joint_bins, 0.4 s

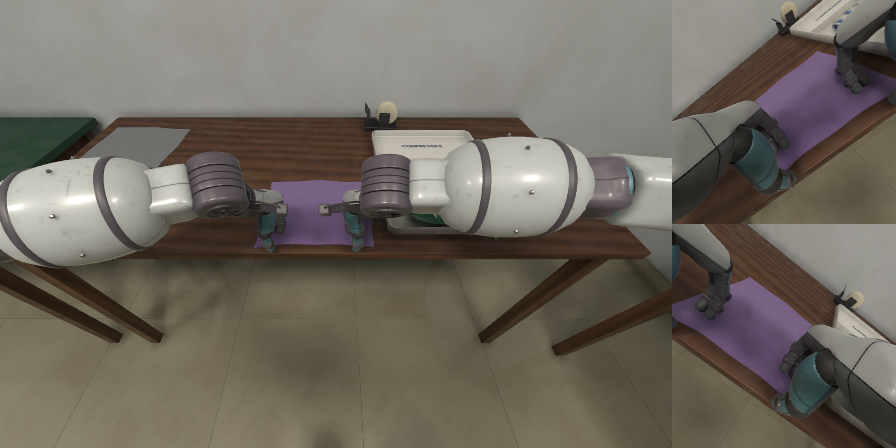R joints 112 43 -96 125 46 -78 82, 632 -44 823, -10 0 -99, 99 11 -10, 40, tips 22 28 153, 29 88 155, 6 88 155. L joints 100 56 -82 127 47 -76 68, 630 155 824, -11 1 -99, -99 11 11, 40, tips 21 -28 153, 30 -88 155, 6 -89 154. Torso joints 373. Base. Head 0 49. Camera 233 0 1321, 66 0 -75, 0 -100 0

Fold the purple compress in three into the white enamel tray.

115 133 115 152 53 119 158 85 128 128 128 129 128 128 128 127 128 107 140 122 153 51 140 158 87 128 128 128 128 129 127 128 128 128 128 128 128 128 128 128
